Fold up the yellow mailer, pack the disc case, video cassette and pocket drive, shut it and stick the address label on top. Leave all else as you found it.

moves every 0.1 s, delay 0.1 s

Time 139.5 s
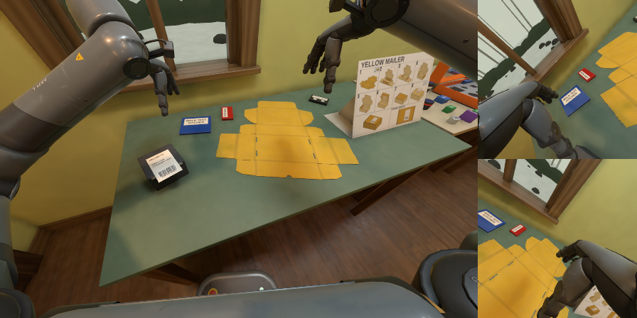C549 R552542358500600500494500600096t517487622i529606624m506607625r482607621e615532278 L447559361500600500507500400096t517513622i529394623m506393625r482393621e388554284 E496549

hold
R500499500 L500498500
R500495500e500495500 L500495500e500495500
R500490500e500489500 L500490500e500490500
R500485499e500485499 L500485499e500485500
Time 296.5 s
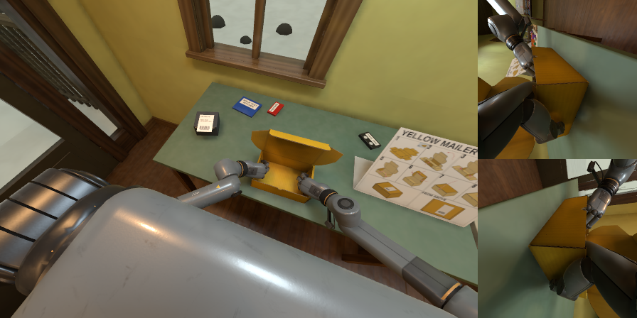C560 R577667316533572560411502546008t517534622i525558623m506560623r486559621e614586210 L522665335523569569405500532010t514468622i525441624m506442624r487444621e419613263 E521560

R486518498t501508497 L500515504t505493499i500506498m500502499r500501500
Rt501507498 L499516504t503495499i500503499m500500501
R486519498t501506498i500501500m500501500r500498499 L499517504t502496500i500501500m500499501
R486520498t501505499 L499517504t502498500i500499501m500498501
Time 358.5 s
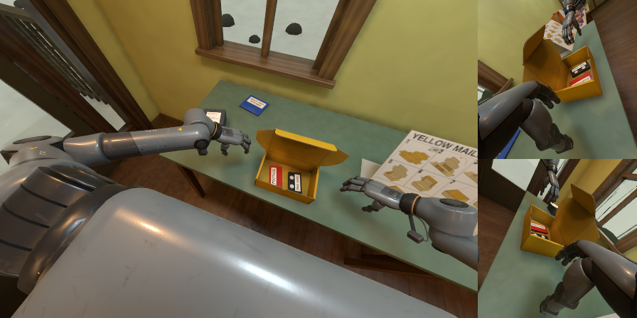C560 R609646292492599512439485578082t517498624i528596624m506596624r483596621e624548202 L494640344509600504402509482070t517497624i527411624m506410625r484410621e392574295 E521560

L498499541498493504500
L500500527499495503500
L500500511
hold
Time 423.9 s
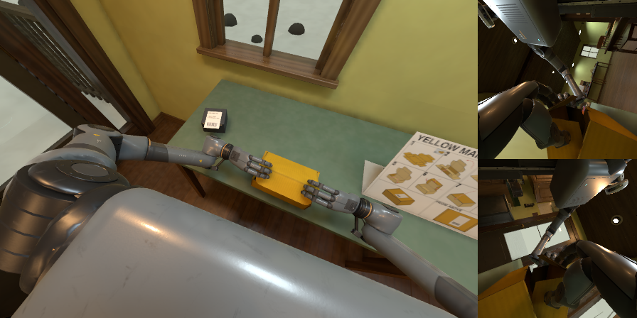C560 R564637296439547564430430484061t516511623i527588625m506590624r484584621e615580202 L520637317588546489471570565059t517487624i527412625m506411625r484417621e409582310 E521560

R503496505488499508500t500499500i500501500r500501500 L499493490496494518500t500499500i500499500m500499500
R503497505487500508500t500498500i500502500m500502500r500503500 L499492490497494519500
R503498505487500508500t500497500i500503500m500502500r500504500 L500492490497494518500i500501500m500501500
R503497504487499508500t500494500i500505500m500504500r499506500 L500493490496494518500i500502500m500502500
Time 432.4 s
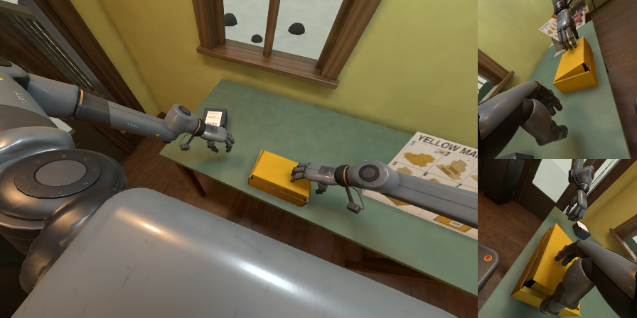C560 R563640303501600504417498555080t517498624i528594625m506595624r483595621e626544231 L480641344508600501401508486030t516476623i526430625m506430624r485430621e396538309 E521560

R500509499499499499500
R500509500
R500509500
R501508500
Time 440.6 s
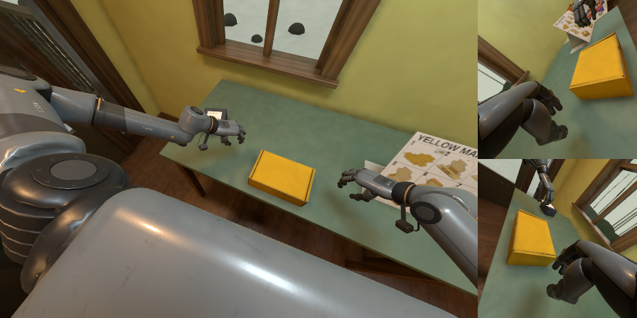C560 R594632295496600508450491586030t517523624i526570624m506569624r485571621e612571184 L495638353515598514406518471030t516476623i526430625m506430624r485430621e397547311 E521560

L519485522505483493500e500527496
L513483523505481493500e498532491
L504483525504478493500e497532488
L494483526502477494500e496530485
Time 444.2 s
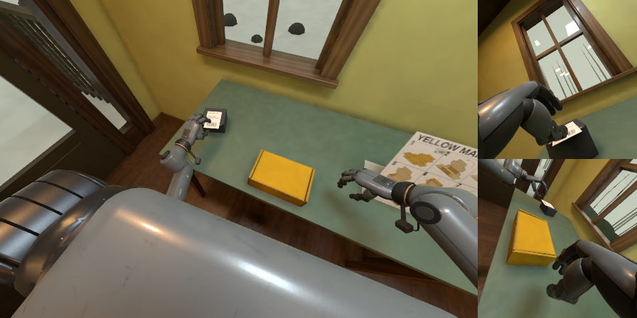C560 R594632295496600508450491586030t517523624i526570624m506569624r485571621e612571184 L463639372546555569492580441030t516476623i526430625m506429624r485430621e442618242 E521560

L501530517514507493500
L501516523507503497500
L502506522
R500500500 L500499500500500500500
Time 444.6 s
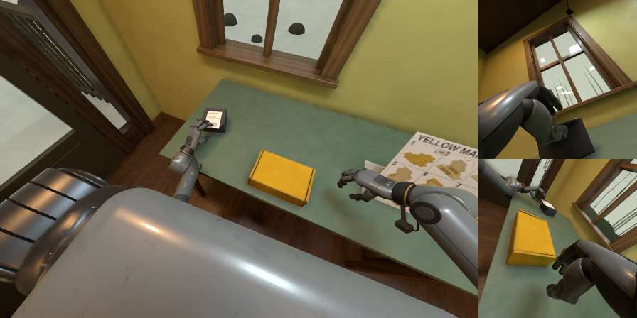C560 R594632295496600508450491586030t517523624i526570624m506569624r485571621e612571184 L463650378557537573497590457030t516476623i526430625m506429624r485430621e444620257 E521560

hold
hold
L501500501
hold
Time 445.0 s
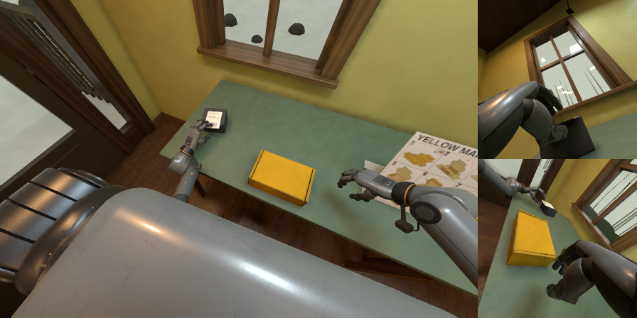C560 R594632295496600508450491586030t517523624i526570624m506569624r485571621e612571185 L463649378557537574497590458030t516476623i526430625m506429624r485430621e444620257 E521560

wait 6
Le491499499
Le479498498
Le472496498
Le471495499
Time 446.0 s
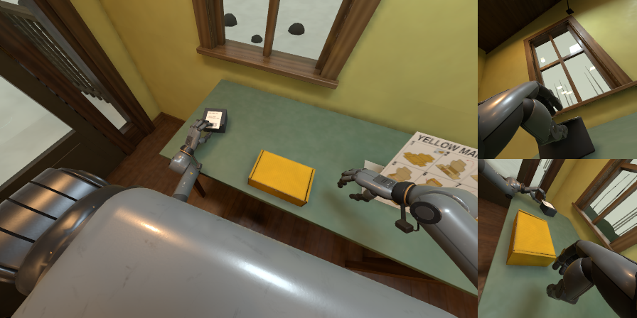C560 R594632295496600508450491586030t517523624i526570624m506569624r485571621e612571184 L463649378557537574497591458030t516476623i526430625m506429624r485430621e440619256 E521560

Le471494500
Le472493502
Le472491504
R500500501 Le472489507
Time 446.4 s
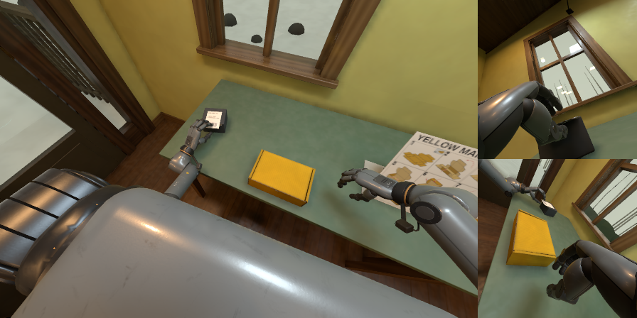C560 R594631295496600508450491586030t517523624i526570624m506569624r485571621e612571184 L463649378557537574497590458030t516476623i526430625m506429624r485430621e427616257 E521560

L501500500e473488509
Le474488511
L501500499500501500500e474486513
R500500499 Le475485516
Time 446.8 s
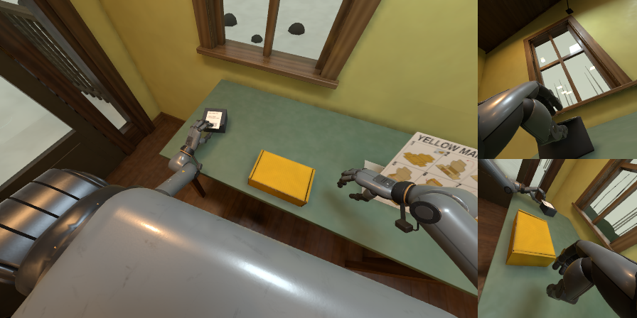C560 R594632295496600508450491586030t517523624i526570624m506569624r485571621e612571184 L463650378557537574497591458030t516476623i526430625m506429624r485430621e415612261 E521560

L501499500e477483518
Le478481521
L500500500e480480524
Le483480526
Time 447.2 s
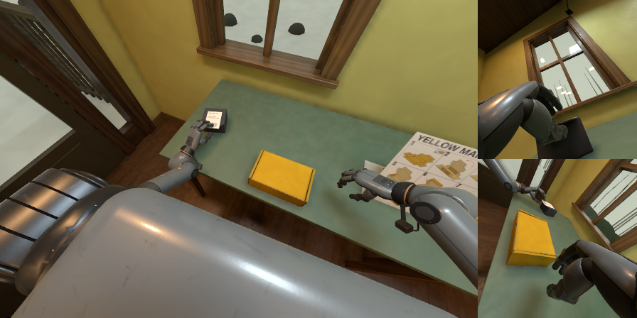C560 R594632295496600508450491586030t517523624i526570624m506569624r485571621e612571184 L463649378557536574497591458030t516476623i526430625m506429624r485430621e405604269 E521560

L500501500e489486518
Le496494507
hold
hold
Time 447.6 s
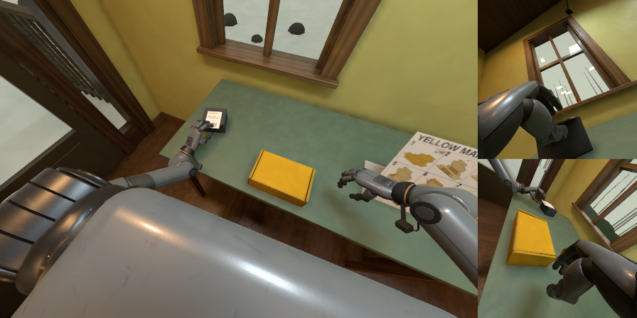C560 R594632295496600508450491586030t517523624i526570624m506569624r485571621e612571184 L463650378557536574497591458030t516476623i526430625m506429624r485430621e400598276 E521560

hold
L501500509
L503500516500501500500
L504500516
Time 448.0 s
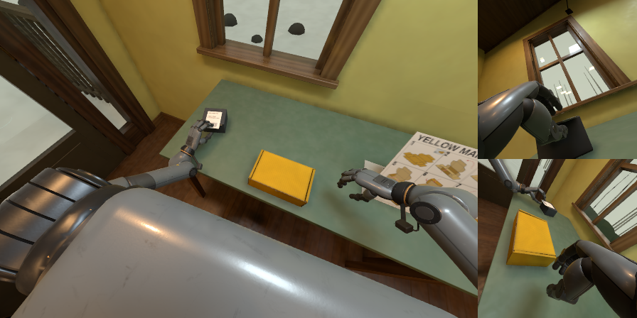C560 R594632295496600508450491586030t517523624i526570624m506569624r485571621e612571184 L463650379557537574496591458030t516476623i526430625m506429624r485430621e401598277 E521560

L502500512
L501500506500500501500
L500500502
L499500500500500500500
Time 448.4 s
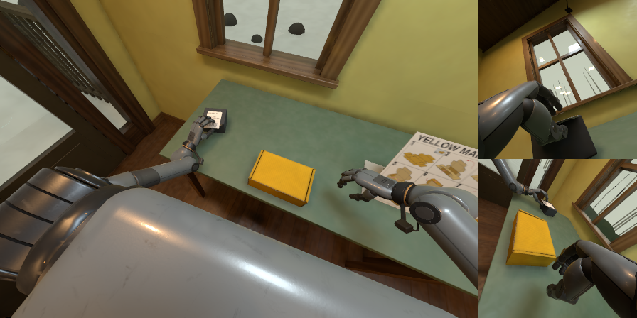C560 R594632295496600508450491586030t517523624i526570624m506569624r485571621e612571184 L465650384558537573496591458030t516476623i526430625m506429624r485430621e403599281 E521560

hold
Lt500498500i500502500m500502500r500503500
Lt500496500i500505500m500504500r500505500
Lt500496500
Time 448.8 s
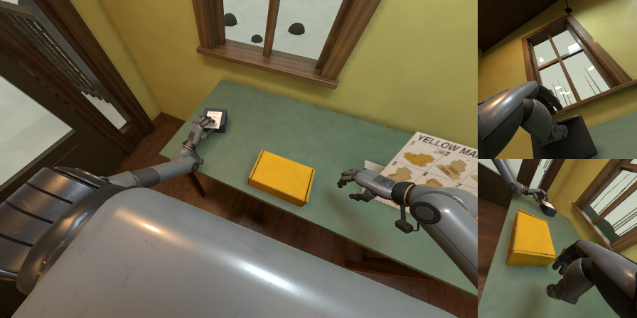C560 R594632295496600508450491586030t517523624i526570624m506569624r485571621e612571184 L464650385558537573496591458028t516475623i526431625m506430624r485431621e403599281 E521560

Lt500496500i500505500m500504500r500505500
Lt500497500i500505500m500504500r500505500
Lt500497500i500505500m500504500r500505500
Lt500496500i500505500m500504500r500505500
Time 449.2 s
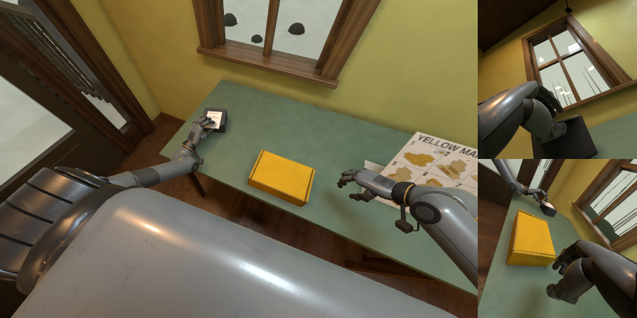C560 R594632295496600508450491586030t517523624i526570624m506569624r485571621e612571184 L464650385558537573496591458018t516471623i525437625m506436624r486438621e403599281 E521560

Lt500496500i500505500m500504500r500505500
Lt500496500i500505500m500504500r500505500
Lt500496500i500505500m500504500r500505500
Lt500496500i499505500m500504500r500505500
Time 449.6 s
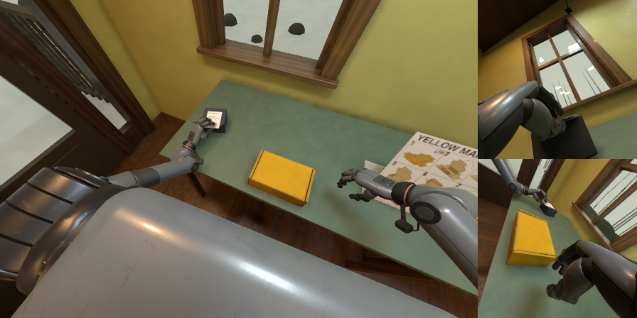C560 R594632295496600508450491586030t517523624i526570624m506569624r485571621e612571184 L464650385558537573496591458008t517466623i524443625m506440624r487443621e403599281 E521560

Lt500496500i500505500m500504500r500500499
Lt500501500m500504500r500500499
Lm500504501
Lt500499499m500499500
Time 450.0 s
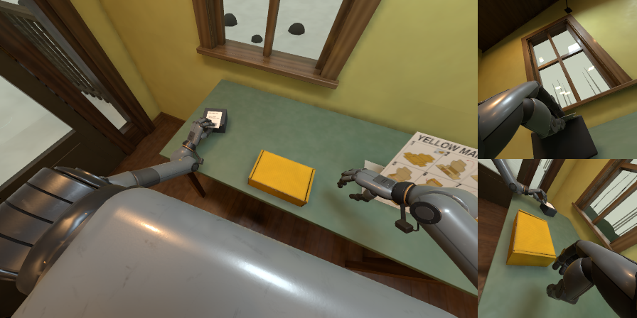C560 R594632295496600508450491586030t517523624i526570624m506569624r485571621e612571184 L464650385558537573495591458001t516465624i524448625m506445624r487444621e403599281 E521560

Lt501492498i500504498m500500499
Lt502486496i499507497m500501498r500501499
Lt502483495i499509496m500504498r500502499
Lt502485495
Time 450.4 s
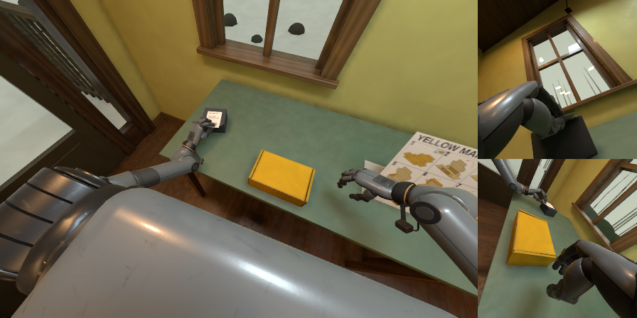C560 R594632295496600508450491586030t517523624i526570624m506569624r485571621e612571184 L464650385558537573496591458000t517462623i524449625m506445624r487444621e403599281 E521560

Li499510496
L500500500t502487496
hold
L500501500
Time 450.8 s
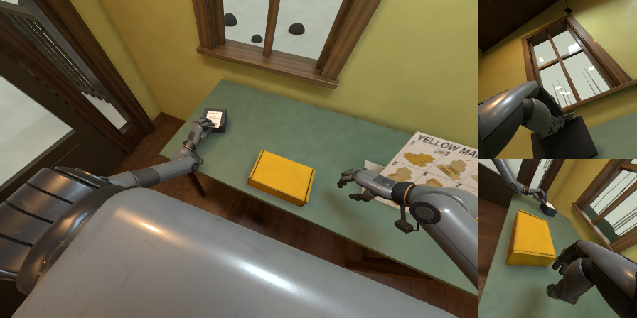C560 R594632295496600508450491586030t517523624i526570624m506569624r485571621e612571184 L464649385558536573496591458000t517461623i524449625m506446624r487444621e403599281 E521560

Lt501490497i499509497m500503499
L500500500t501493497i499508497m500502499
Lt501491497
L500501500t501492497i499507497
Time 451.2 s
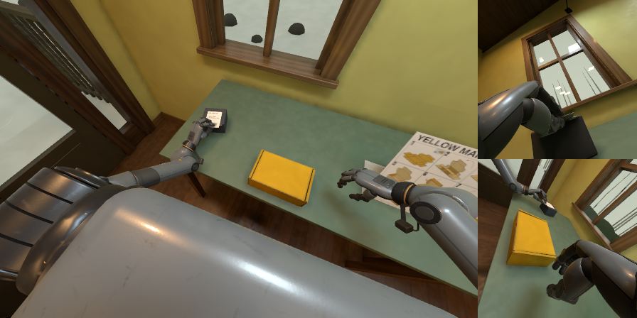C560 R594632295496600508450491586030t517523624i526570624m506569624r485571621e612571184 L464649385558536573496591458000t516462623i524450625m506446624r487444621e403599281 E521560

hold
L500500500
Lt502490497
Lt502491497
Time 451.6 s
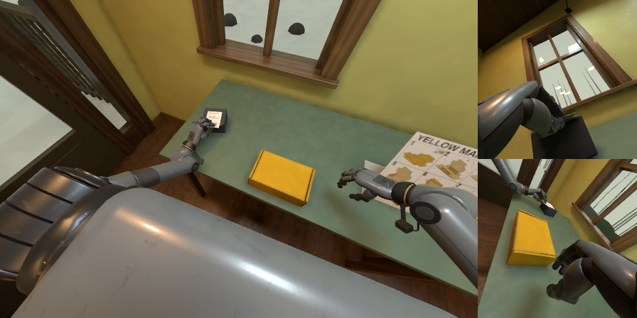C560 R594632295496600508450491586030t517523624i526570624m506569624r485571621e612571184 L464649385558536573496591458000t516462623i524450624m506446624r487444621e403599281 E521560

L500495499
L500488498
L499480496r500501500
L499475494
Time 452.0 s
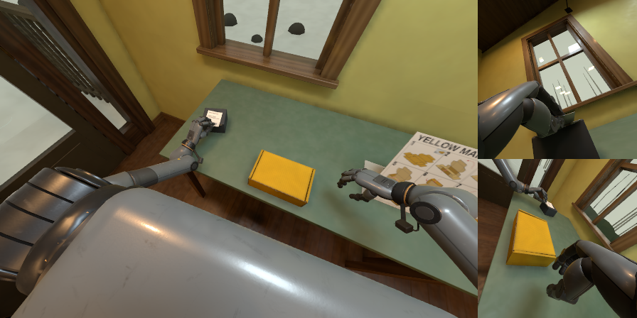C560 R594632295496600508450491586030t517523624i526570624m506569624r485571621e612571184 L464646384558537573496591458000t517461623i524450624m506446624r487445620e401598280 E521560

L499469493
L499464492e481483488
L499460491e480480487
L501462488
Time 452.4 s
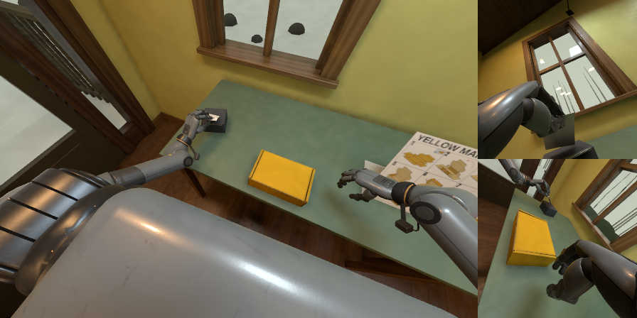C560 R594632295496600508450491586030t517523624i526570624m506569624r485571621e612571184 L464632381558537573496590458000t517461623i524450624m506446624r487445620e394592274 E521560

L513477479501503500500
L527493468501505500500
L536499461500506500500t501490497
L539500458500507500500t501492497e501503489
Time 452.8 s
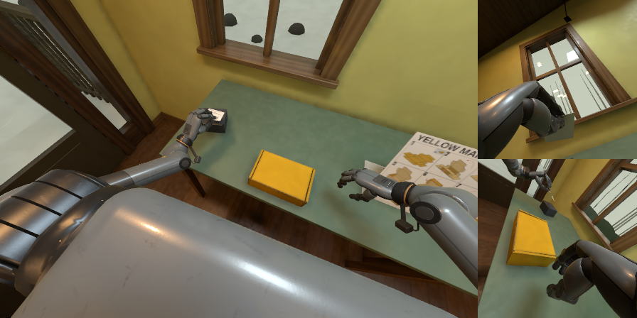C560 R594632295496600508450491586030t517523624i526570624m506569624r485571621e612571184 L472624369561537570493591458000t517461623i524450624m506446624r487445620e390588268 E521560

L539500457501507500500t501491497e501503491
L539500456500507499500t502490497i499508497
L539501456500508499500t502488496i499509496m500503499r500501500
L540500457500508500500t502487496
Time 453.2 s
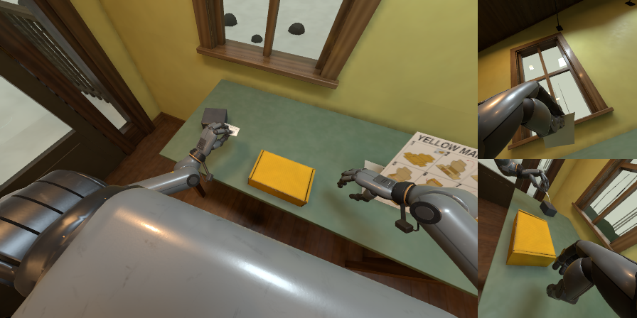C560 R594632295496600508450491586030t517523624i526570624m506569624r485571621e612571184 L490624350568537564490591459000t516461623i524450625m506445624r487445620e391591262 E521560

L540500457500508500500t502487495m500504498
L539500457500508500500r500501500e508510494
L537501458500507500500e509510495
L535501461500507500500
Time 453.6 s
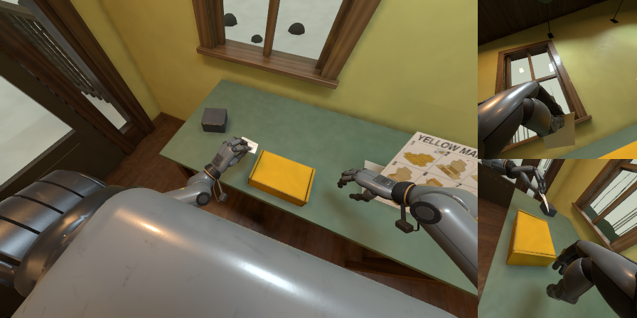C560 R594632295496600508450491586030t517523624i526570624m506569624r485571621e612571184 L507624330574537556485591461000t516460623i524450624m506445624r487447620e394595257 E521560

L530501468500506500500
L523500476500505500500
L512500486
L503500496t502492497i499507497m500502499
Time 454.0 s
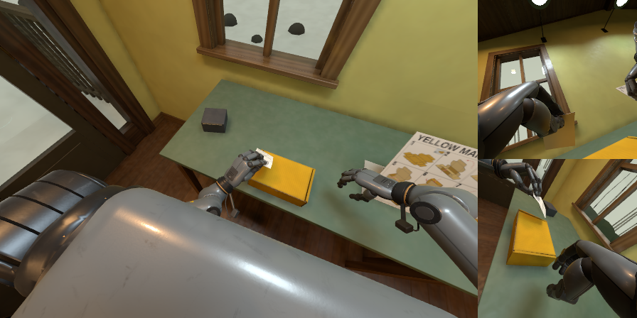C560 R594632295496600508450491586030t517523624i526570624m506569624r485571621e612571184 L519624317578537550482591462000t516460623i524450624m506446624r487447620e398600254 E521560

hold
hold
hold
hold
R484499518495498497500t500506500i500496500m500496500r501494500 L519501495
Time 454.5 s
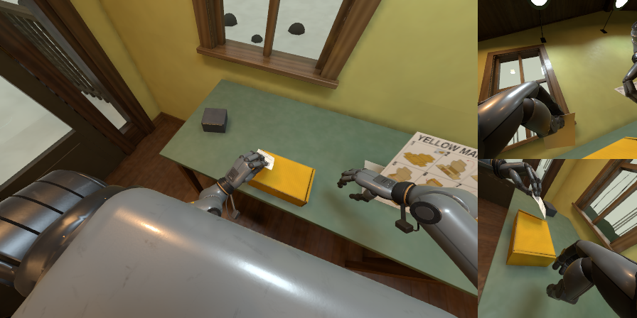C560 R594632295496600508450491586030t517523624i526570624m506569624r485571621e612571184 L520624317578537550482591462000t516461623i524450624m506445624r487447620e399600254 E521560

R468498536489497493500e513524555 L538501489
R462497547486497491500t500506500i500496500m500495500r501494500e504541573 L548502488t502491497
R458498550486496491500t500505500i500496500m500495500r501494499e496540583 L549505488500500500500t502489497i499508497m500503499
R454500547488497492500t500504500i500496500m500496500r501494500e489527583 L539516492t502488496i499509497r500501500
